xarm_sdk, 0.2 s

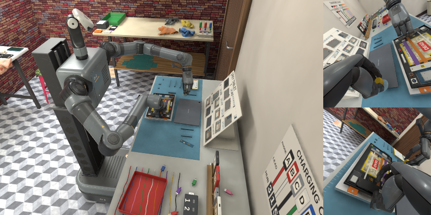R 439 53 34, 0 2 -100, 18 98 2, 12, tips 18 26 108, 26 66 109, 6 44 75, -13 40 67. L 591 259 80, -3 -3 -100, -32 95 -2, 14, tips 17 -29 124, 25 -60 126, 6 -59 125, -14 -43 56. Base. Camera 603 -931 950, -11 75 -65, 99 14 -1
right.set_servo_cartesian([439.0, 52.5, 33.8, 179.1, 0.0, 169.4])
right.set_gripper_position(109)
right.move_thumb(17.6, 26.1, 107.9)
right.move_index(25.7, 65.9, 108.5)
right.move_middle(5.6, 43.9, 75.0)
right.move_ring(-13.1, 40.1, 66.6)
left.set_servo_cartesian([590.8, 259.0, 80.4, -178.9, -2.2, -161.7])
left.set_gripper_position(121)
left.move_thumb(16.9, -29.1, 123.6)
left.move_index(24.6, -59.9, 125.5)
left.move_middle(5.6, -58.7, 124.6)
left.move_ring(-13.6, -42.9, 55.9)
base.move(0.0, 0.0, 0.0)

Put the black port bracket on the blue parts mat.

right.set_servo_cartesian([439.1, 52.6, 27.6, 179.2, -0.1, 169.6])
right.move_thumb(17.4, 26.7, 107.5)
right.move_index(25.8, 65.8, 108.5)
right.move_middle(5.6, 43.9, 74.6)
right.move_ring(-13.1, 40.1, 66.7)
left.set_servo_cartesian([591.0, 259.2, 80.3, -178.9, -2.2, -161.7])
left.set_gripper_position(0)
left.move_thumb(21.7, -63.2, 109.6)
left.move_index(22.7, -37.1, 115.6)
left.move_middle(5.6, -43.6, 117.3)
left.move_ring(-13.6, -42.9, 55.8)
